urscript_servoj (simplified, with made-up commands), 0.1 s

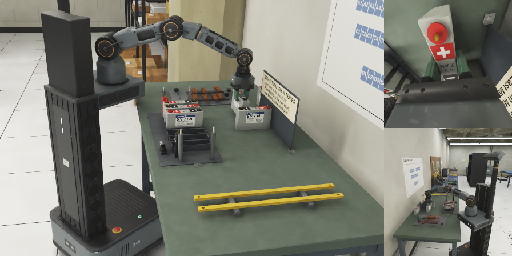R joints 58 64 50 0 67 -112, 383 -529 97, -1 0 -100, 80 -60 -1, 34. Torso joints 578. Base. Camera -1059 -1498 739, 68 60 -42, 67 -74 4
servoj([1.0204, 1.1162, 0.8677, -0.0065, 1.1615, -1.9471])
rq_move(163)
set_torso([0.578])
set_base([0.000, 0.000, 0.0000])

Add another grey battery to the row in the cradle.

servoj([1.0304, 1.0190, 0.8927, -0.0022, 1.2265, -1.9328])
rq_move(255)
set_base([0.000, 0.000, 0.0002])
